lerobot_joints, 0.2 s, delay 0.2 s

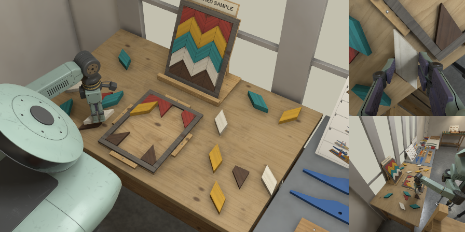R joints -99 108 75 113 68 96 27, 554 266 931, 0 1 -100, -71 -71 0, 41. Torso joints 587. Base. Camera -202 -659 2177, 54 40 -74, 57 -82 -3
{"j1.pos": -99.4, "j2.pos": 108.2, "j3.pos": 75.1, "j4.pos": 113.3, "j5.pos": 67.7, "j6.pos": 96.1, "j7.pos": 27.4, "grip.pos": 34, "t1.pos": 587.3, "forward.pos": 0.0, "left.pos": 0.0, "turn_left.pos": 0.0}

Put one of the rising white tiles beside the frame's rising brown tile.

{"j1.pos": -89.9, "j2.pos": 109.7, "j3.pos": 77.2, "j4.pos": 118.1, "j5.pos": 66.7, "j6.pos": 91.4, "j7.pos": 14.1, "grip.pos": 30, "t1.pos": 587.3, "forward.pos": 0.0, "left.pos": 0.1, "turn_left.pos": 0.0}
